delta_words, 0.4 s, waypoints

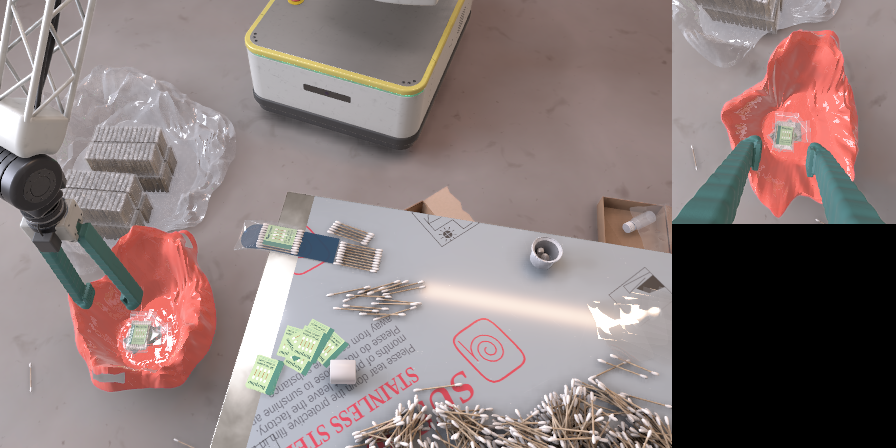R -480 1104 533, -1 100 -1, 100 1 -2, 70. Camera 1353, -1 84 54, 100 1 0

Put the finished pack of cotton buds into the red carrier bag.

R up 31 tipaway 0
